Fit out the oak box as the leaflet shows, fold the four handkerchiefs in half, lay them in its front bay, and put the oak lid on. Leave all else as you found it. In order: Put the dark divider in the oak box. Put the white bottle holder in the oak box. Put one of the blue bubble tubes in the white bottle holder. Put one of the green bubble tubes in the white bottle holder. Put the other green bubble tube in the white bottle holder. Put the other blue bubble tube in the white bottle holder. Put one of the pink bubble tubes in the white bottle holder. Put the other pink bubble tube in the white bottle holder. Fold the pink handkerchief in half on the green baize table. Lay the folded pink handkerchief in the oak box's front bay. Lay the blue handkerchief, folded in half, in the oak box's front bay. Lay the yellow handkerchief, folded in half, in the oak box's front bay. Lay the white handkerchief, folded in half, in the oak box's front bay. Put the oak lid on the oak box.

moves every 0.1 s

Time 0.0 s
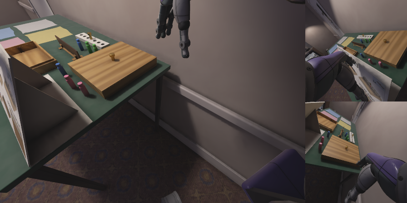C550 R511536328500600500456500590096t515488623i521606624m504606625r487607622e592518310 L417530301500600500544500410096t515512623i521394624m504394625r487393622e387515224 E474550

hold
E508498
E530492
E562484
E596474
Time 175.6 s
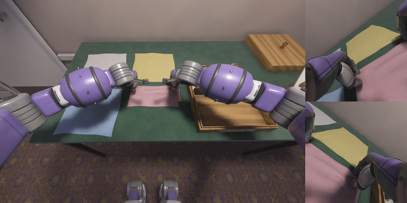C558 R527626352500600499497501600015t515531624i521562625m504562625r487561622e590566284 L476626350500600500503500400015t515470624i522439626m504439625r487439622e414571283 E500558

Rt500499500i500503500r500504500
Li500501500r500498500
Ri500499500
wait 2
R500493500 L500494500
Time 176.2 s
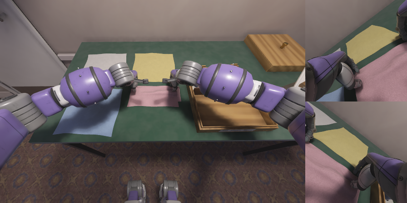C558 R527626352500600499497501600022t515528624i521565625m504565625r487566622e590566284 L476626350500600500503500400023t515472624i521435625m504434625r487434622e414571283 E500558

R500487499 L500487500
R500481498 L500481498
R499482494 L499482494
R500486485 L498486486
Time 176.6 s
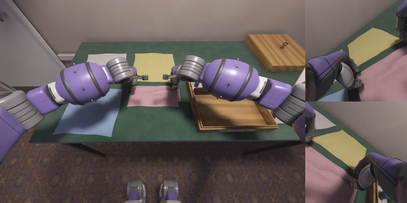C558 R527619350500600500497500600022t515528624i521565625m504565625r487566622e591564285 L476619349500600500503500400023t515472624i521435625m504434625r487434622e412569283 E500558

R500493475500501500500 L497493477500501500500
R499498468 L497498470e486499489
R499501464500501500500 L497500467499501500500
R499501467500501500500 L498501469499501500500
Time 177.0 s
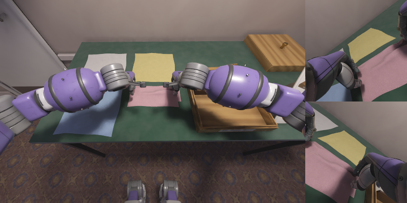C558 R527618338500600500498500600022t515528624i521565625m504565625r487566622e596564281 L475618338500600500502500400023t515472624i521435625m504434625r487434622e407569279 E500558

R500501472 L498502474
R500501480500501500500 L498501481500501500500
R500501487 L498501488
R499500494 L499501494
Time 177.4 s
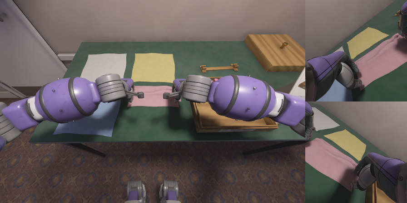C558 R527618329500600501500499600022t515528624i521565625m504565625r487566622e598566277 L474618329500600500500500400023t515472624i521435625m504434625r487434622e403570275 E500558

L500500498
hold
hold
R500506500t500502499r500499500 L500506500t500498500r500502500
R500512500t500507499i500497500m500499500 L500512500500501501500t501493498i500503499m500501499
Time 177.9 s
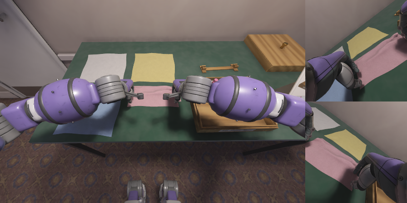C558 R527619329500600500500500600021t515529624i521565625m504565625r487566622e598566277 L474619329500600500500500400022t515472624i521435625m504434625r487434622e403571275 E500558

R499517499t500502500i500500501m501500500 L500516500t500498500i500501500m499500500
R499517499499501500500t500506499i500497499m500499500r500499500 L501516500t501494499i500503500m500502500
R499513500t500497501i500501500 L500513500t501490498i499505499m500503500
R500509500i500501500 L500510500t500502501i500500501m500501501e500501500
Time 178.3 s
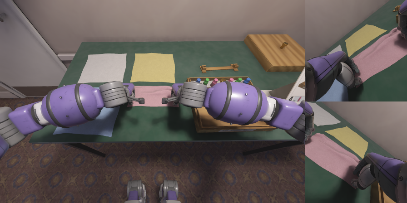C558 R526625328500600499500501600015t515533624i521563625m504565625r487565622e597569277 L474625328499600500500500400015t516467623i521437625m504435625r487436622e404573273 E500558

R500508500i500501501 L500508500
R500508500 L500507500i500497501
R500507500 L500507500
R500506500 L500506500
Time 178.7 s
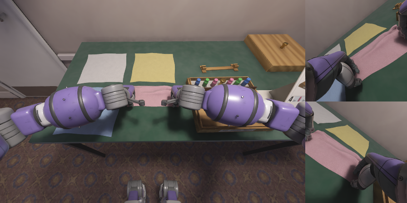C558 R526628328500600499501501600019t515530625i521564626m504564625r487564622e596570276 L474628328499600500500500400018t515469625i521437626m504436626r487436622e405573273 E500558

L500504500
R500503499i500501500
hold
Li501499500
Rt500504500i500498500m500498501r500497500 Lt500496500i501503500m500503500r500503500
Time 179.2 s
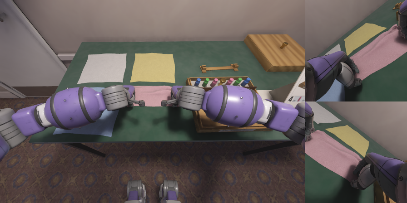C558 R526629329500600500501500600019t515530625i521563625m504564625r487564622e596570276 L474629329500600501500501400018t515470625i521437625m504436626r487436622e405574273 E500558

Rt500506499i500496500m500496500r500495500 Lt500494500i500505500m500506500r500505500
Rm500496500r500495500 Lt500494500r500505500
Rt500505500i500495500m500495500r500495500 Lt500494500i500506500m500506500r500505500
Ri500494500m500496500r500495500 Lt500495500i500506500m500506500r500505500
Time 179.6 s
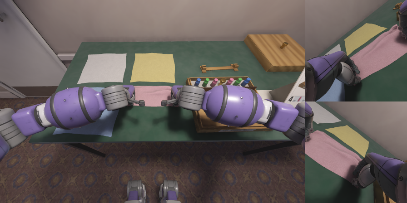C558 R526628329500600500501500600008t515536624i521561626m504559625r487558622e596570276 L474628329500600501500501400005t515463625i521441626m504443626r487442622e405574273 E500558

Rt500503500i500498499m500495500r500495500 Lt500495500i500507500m500506500r500505500
Rt500504500m500495500r500495500 Lt500494499i500508499m500506499r500506500
Rt500504500m500495500r500495500 Lt500494500i500503499m500506500r500506500
Rt500504500m500495500r500495500 Lt500495500m500506500r500506500
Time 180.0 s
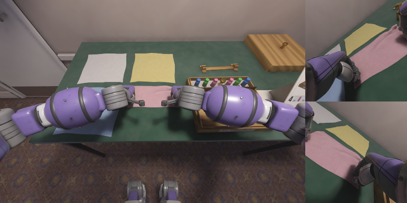C558 R526629328500600500501500600001t515540625i521559625m504553625r487552622e596570276 L474628329500600501500501400000t515457625i521446626m504450626r487449622e405574273 E500558

R500503500500500499500t500505500i500502501m500495500r500494500 Lt500495500r500505500
Rt500506500m500495500 Lt500494497i499507498m500502498
R501503500t500504499i500501500m501499499r500501500 Lt501481493i499515496m501507497
Rt501514495i500493498m501497498r500501500 Lt503472487i498520493m501509495
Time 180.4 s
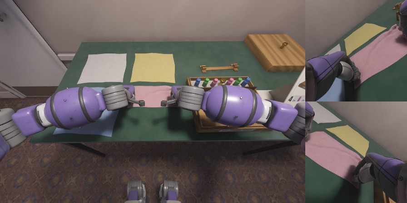C558 R526629328500600500501500600000t515542625i521560625m504549625r487548622e596570276 L474628329500600501500501400000t515455625i522447626m504453626r487453622e405574273 E500558

Rt502524489i499487495m501494496 Lt503471486i498520491m501510495
Rt503529486i499484494m501491496
Lt504471486i496519491
Lt505472487
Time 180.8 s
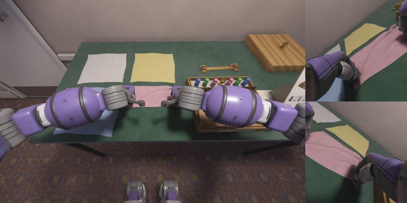C558 R526629328500600500501500600000t516548623i521556624m505547624r487549622e596570276 L474629329500600500499500400000t513451624i522449626m503454625r487453622e405574273 E500558

Rt503523488
hold
hold
R500498501 L499499501
R500493502 L499494502
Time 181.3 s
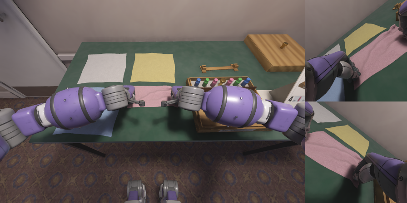C558 R526629328500600500501500600000t516548623i521556624m506547624r487549622e596570276 L474628329500600500499500400000t513451624i522448626m503454625r487453622e405574273 E500558

R500488503 L499488503
R500485503 L500485503
R500483503 L500484503
R500484503m499495497r500502500 L500484503
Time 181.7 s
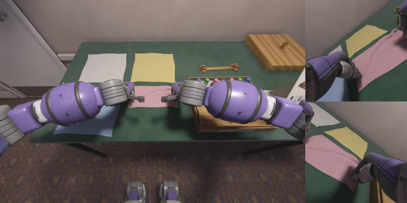C558 R526623330500600500501500600000t516549623i521557625m506547624r487549622e597568277 L474623330500600500499500400000t513451624i522448626m503454625r487453622e404572275 E500558

R500484504 L500484503t502506500i499502499m501495500r500496500
R500485503 L500484503t501507500i500501500m501495501
R500486503t502518491i499488496m500496498 L500486503
R500488502t501509495i500494498m500499499 L500489503t500502499i500503499m500498501e499492505
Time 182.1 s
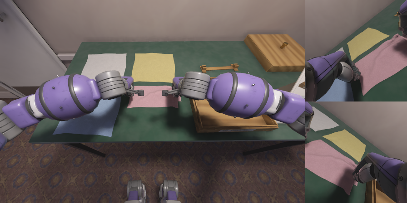C558 R526616331501600500501500600000t515549623i521557625m504547624r487550622e597565279 L474616331500600500500500400000t515456623i522447627m504451625r487450622e404570276 E500558

R500493501t500500499i500499500m500502500 L500493502t500499499i500504499
R500497501t499497500i501501500m500502501 Lt500497499
Li500503499
Lt500497499m500501499
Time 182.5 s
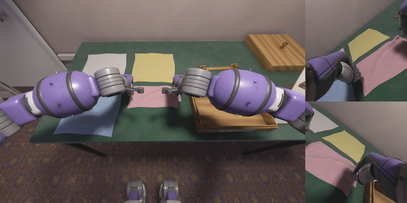C558 R526615331500600500501500600000t516547623i522559625m504548625r487550622e597564280 L474614332499600500500500400000t514456623i522448626m503450625r487449622e404568277 E500558

Rt499499500
R500501500t499496501i500501501m500505501r500504500 L501501500t500501500i500499500m500497500r500497500
R500503500t499484502i500509501m499515502r500511500 L501503500t500513502i500488502m500488502r500489500
R500505501500499500500t498472502i499517501m499524502r500522501 L501505500t500525501i502477502m499480502r500477501
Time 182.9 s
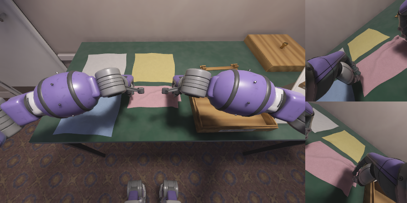C558 R526615331501600500501500600000t515542623i522561626m504554626r487555622e597564279 L474615332499600500500500400000t514459624i522446627m503447625r487446622e404568277 E500558

R499506501t499473501i499517500m500525501r500523500 L501506500t500526500i500478500m501480500r500476500
R499507501m501515499 L502508500t500517499i499484499m501488498r500484499
R499509501i500504499 L502509500500499499500i498493498m501490499
R499509502 L502509501m500494500
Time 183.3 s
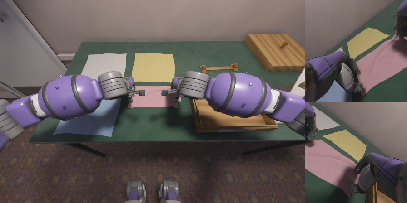C558 R526619332501600500500500600046t514516624i521578626m504577626r487577622e597565279 L475619332500600500500500400045t514484624i522422626m504425625r487423621e405570277 E500558

R499509502500499501500m500501500 L502509501500499500500t501500501i499500499
R499509502t501501500 L503509501
R500509501 L502508500
R499507501 L502507500
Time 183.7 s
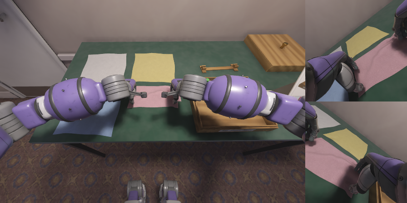C558 R525622333500600500499500600046t515516624i521578625m504577626r487578622e596567279 L476622332500600500501500400046t515484625i521423626m504423625r487422621e406572277 E500558

R499505501500499500500 L501506500
R499504501 L501505501
R500504501 L501504500500499500500
hold
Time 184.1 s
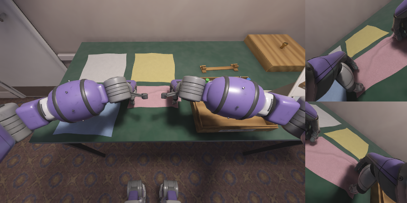C558 R525624333500600500498500600046t515516624i521578625m504577626r487578622e596568279 L477624332500600500502500400046t515484625i521423626m504423625r487422621e407573276 E500558

R500501500
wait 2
L500501500
R500504500 L500504501
R500508499 L499508501
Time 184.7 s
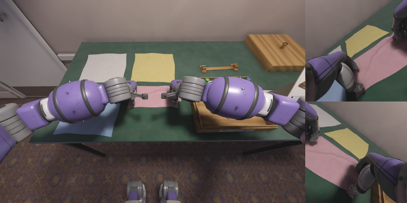C558 R525625333500600500498500600046t515516624i521578625m504577626r487578622e595568278 L477625332500600500502500400046t515484625i521423626m504423625r487422621e407573276 E500558

R500509499 L499509501
R500508500 L500508500
R500508501 L501508500
R500507500 L500507500
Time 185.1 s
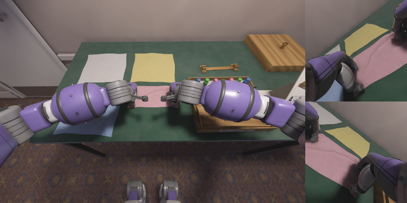C558 R525628333500600500498500600046t515516624i521578625m504577626r487578622e595569278 L477628332500600500502500400046t515484625i521423626m504423625r487422621e408575275 E500558

R500504500 L500504500
hold
hold
Rt500505500i500495500m500495500r500494500 Lt500494500i500505500m500505500r500505500
hold
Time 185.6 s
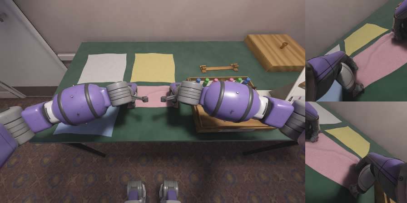C558 R525629333500600500498500600044t515517624i521577625m504577625r487576622e595570278 L477629333500600500502500400044t515483625i521423626m504424625r487423621e408575275 E500558

Rt500505500i500495500m500495500r500494500 Lt500494500i500506500m500505500r500505500
R500502499t500504500i500495500m500495500r500494500 Lt500494500i500506500m500505500r500505500
Rt500504500i500495500m500495500r500494500 L499503499i500506500m500505500r500505500
Rt500504500i500495500m500495500r500494500 Lt500494500i500507500m500505500r500505500
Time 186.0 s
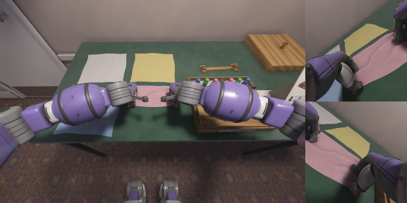C558 R525629333500600500498500600034t515522625i521570625m504571625r487568622e595570278 L477629333500600501502501400032t515477625i521428626m504430625r487430621e408575275 E500558

Rt500505500i500495500m500495500r500494500 Lt500494499i500507499m500505500r500505500
Rt500505500i500495500m500495500r500494500 Lt500493499i500508499m500505500r500505500
Rt500506500i500494500m500495500r500494500 Li500507499m500505500r500505500
Rt500506500i500494500m500495500r500494500 Lt500496500i500506500m500505500r500505500
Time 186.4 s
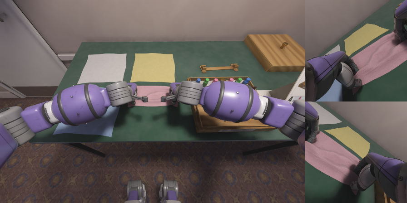C558 R525629333500600500498500600024t515526625i521566626m504565625r487560622e595570278 L477629333500600501502501400019t515470624i521434625m504437625r487437621e408575275 E500558

Rt500506500i500493500m500495500r500494500 Li500505500m500505500r500505500
Rt500506499i500493499m500495500r500494499 Lt500497500i500506500m500505500r500505500
Rt500506500i500492499m500495500r500494499 Lt500496500i500507499m500505500r500505500
Rt500505500i500492499m500495500r500494500 Lt500496500i500507499m500505500r500505500
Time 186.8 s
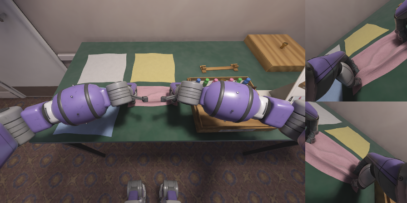C558 R525629333500600500498500600011t515533624i521559626m504559625r487553621e595570278 L476629333500600501502501400010t515466624i521439626m504443625r487443622e408575275 E500558

Rt500504500m500495500r500495500 Lt500496500i500507499m500505500r500505500
Rt500507500i500493500m500495500r500496500 Lt500496500m500505500r500505500
Ri500499499m500495500 Lt500495500i500505500m500505500r500505500
Rt500503499m500494500 Lt500495500i500505500m500505500r500505500
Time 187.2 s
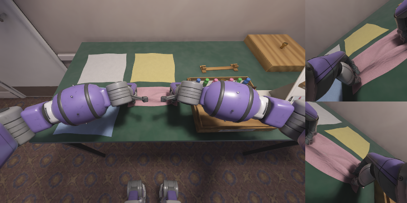C558 R525629333500600500498500600005t514534626i522556627m504554626r487548622e595570278 L476629333500600501502501400002t515463625i521444626m504448626r487449622e408575275 E500558

Rm500494499 Lt500494500i500506500m500506500r500504500
Rt501504498i499498499m500496499 Lt500497499i500507499m500502499
Rt502517495i499492498m501497498 Lt500495499m501503499
Rt503528491i499487496m501495497 Lt501483494i499510496m501506497
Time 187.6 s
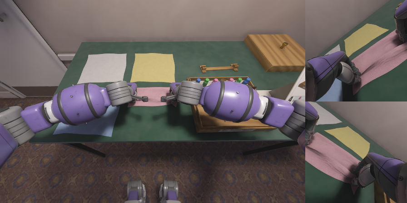C558 R525629333500600500498500600002t514535625i521556625m504550625r487547622e595570278 L477629333500600500502500400000t515464626i522448626m504450626r487453622e408575275 E500558

Rt504534486i499483493m501493496 Lt502473490i498514494m501509496
Lt504465484i498518491m501511494
Rt504530486m500492496 Lt504466485
hold
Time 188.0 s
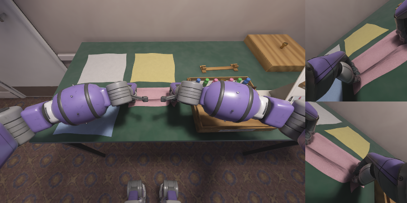C558 R525629333500600500498500600000t515540625i522554625m504551625r487547622e595570278 L477629333500600500502500400000t514461625i519447626m505450626r487453622e408575276 E500558

hold
R500497501 L499498500
R500492502 L499492502
R501487503 L499487504e497492505
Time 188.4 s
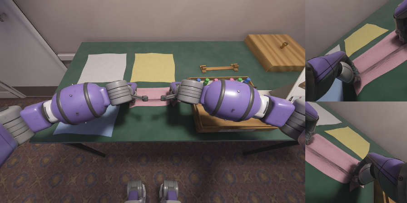C558 R525627333500600500498500600000t515542624i523554625m503551625r487547622e595569278 L477627333500600500502500400000t514461625i519447626m505450626r487453622e408574276 E500558

R501484503 L500485503
R501484503 L500484503
R501485503 L500484503
R500484504 L499484504
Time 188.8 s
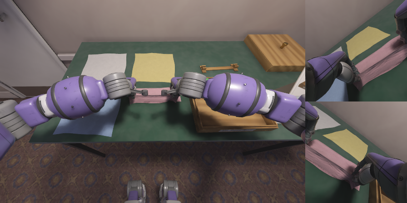C558 R525620335500600500498500600000t515542624i523554625m503551625r487547622e596566280 L477620334500600500502500400000t514461625i519447626m505450626r487453622e407571278 E500558

R500485503 L499485503
R500487503 L500486503
R500490502 L500490502
R500494501 L500495501
